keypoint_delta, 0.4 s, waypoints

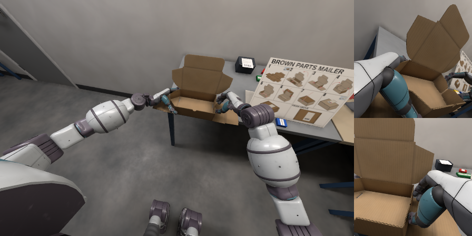R 235 541 431, -41 86 29, 33 -16 93, 47, tips 15 30 152, 24 102 154, 6 93 154. L 21 570 488, 90 34 -28, -30 2 -95, 119, tips 20 27 144, 31 -143 145, 6 -139 152. Base. Camera 1381, 0 84 54, 100 0 0

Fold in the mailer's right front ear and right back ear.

R509498501497502484498499505t506487502i505499501m500509501 L511506497497497496501503495t501487504i499513505m500516503 B500500500
